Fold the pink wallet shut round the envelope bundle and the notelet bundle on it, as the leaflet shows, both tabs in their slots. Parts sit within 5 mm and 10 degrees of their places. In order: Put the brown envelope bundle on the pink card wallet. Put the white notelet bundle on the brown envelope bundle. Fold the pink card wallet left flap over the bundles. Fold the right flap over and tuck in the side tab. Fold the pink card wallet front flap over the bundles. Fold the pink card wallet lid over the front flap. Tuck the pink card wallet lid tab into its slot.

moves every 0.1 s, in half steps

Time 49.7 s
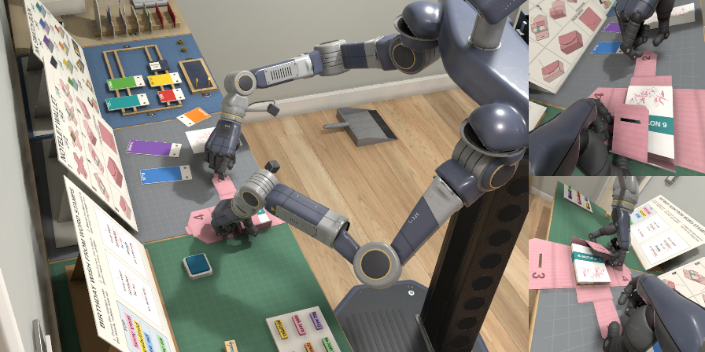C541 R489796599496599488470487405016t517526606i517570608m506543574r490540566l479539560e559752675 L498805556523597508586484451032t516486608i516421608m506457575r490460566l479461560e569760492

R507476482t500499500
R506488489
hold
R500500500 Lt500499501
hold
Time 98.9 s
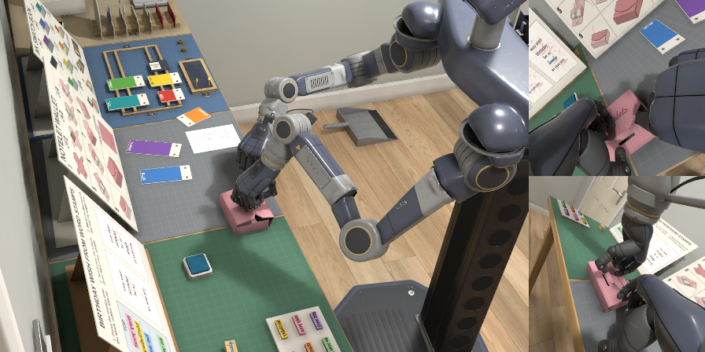C541 R510795594490597478460476412048t515503624i515590625m506543575r490540566l479539560e581764679 L509794571519598506593480531019t517477607i517429608m506457574r490460566l479461560e566767516

R556500495509492495500i500501500
R543510492508498496500
R523516488505500497500
R507518488505500497500
R496512489
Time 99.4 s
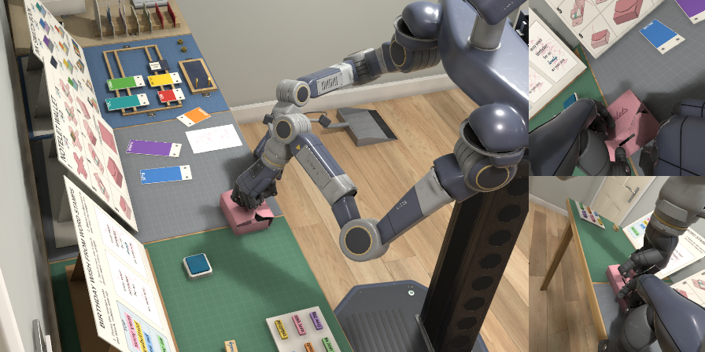C541 R519797592494598484462482409049t515503624i515590625m506543575r490540566l479539560e582763681 L509794571519598506593480531019t517477607i517429608m506457574r490460566l479461560e566767516

R489502491
R489498494
R493500496
R494500498
hold
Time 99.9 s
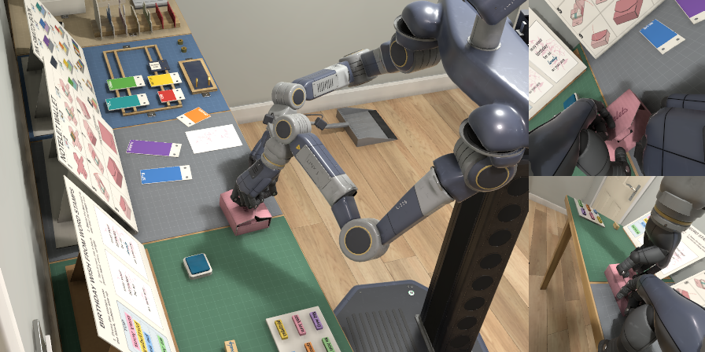C541 R517798591494599485462484409048t515503624i515590626m506543575r490540566l479539560e579763679 L509794571519598506593480531019t517477607i517429608m506457574r490460566l479461560e566767516

Ri499502500 Li499500500
hold
hold
Li500501500
L503502500
Ri500502499 L503504500
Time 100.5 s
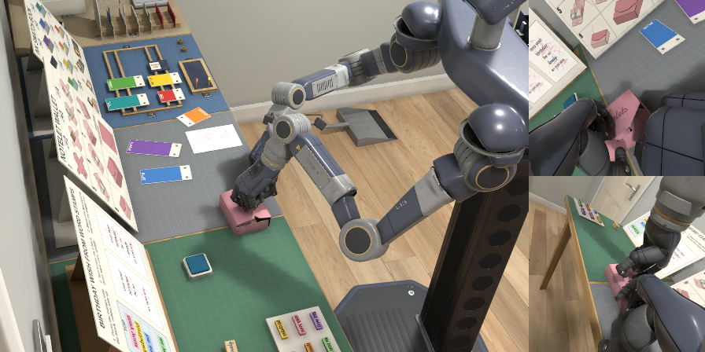C541 R516798591494599485462484409049t515503624i515590626m506543575r490540566l479539560e579763679 L509794571519598506593480531019t517477607i517429607m506457574r490460566l479461560e566767516

L501508498
R501498498 L501510498
R498498499 L501512498
R497498497i499503500 L500512497i499499502
Ri499504500 L501512498i499498502
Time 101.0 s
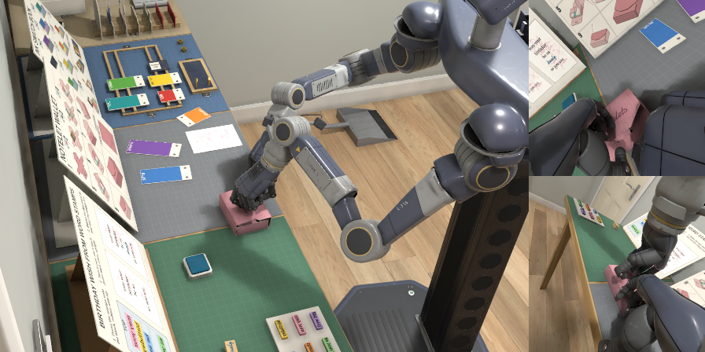C541 R516798591494599485462484409048t515503624i516589625m506543575r490540566l479539560e579763679 L508795571518598506593481531018t517477607i517431606m506457574r490460566l479461560e567768516

hold
Li499498502
Ri498506499 L504506498
hold
Li500501501
